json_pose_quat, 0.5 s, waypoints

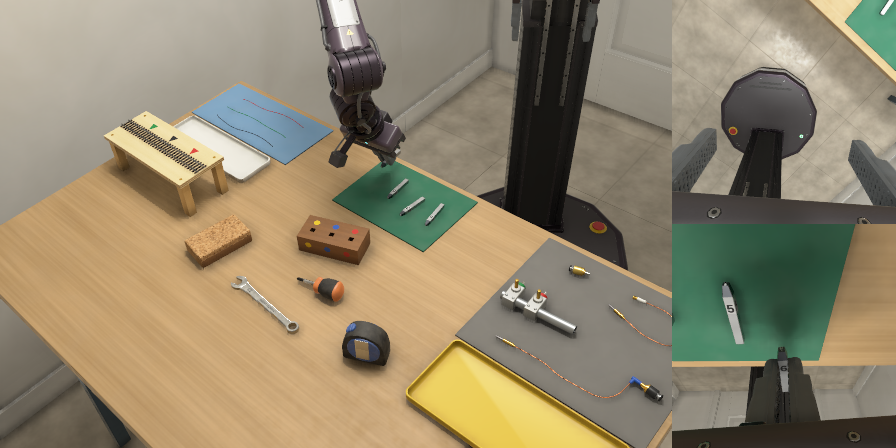R 374 -350 855, -40 21 -89, -46 -89 -1, 7. L 302 -60 1090, 0 0 -100, 0 -100 0, 110. Camera 1491 -194 1755, -70 -17 -69, -16 98 -8
{"right": {"position": [0.374, -0.350, 0.855], "rotation": [0.058, -0.945, 0.229, 0.226], "gripper": 0.007}, "left": {"position": [0.302, -0.060, 1.090], "rotation": [0.001, -1.000, 0.000, 0.001], "gripper": 0.110}}

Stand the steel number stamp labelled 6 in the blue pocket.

{"right": {"position": [0.433, -0.372, 0.897], "rotation": [0.013, -0.980, 0.194, -0.047], "gripper": 0.000}}
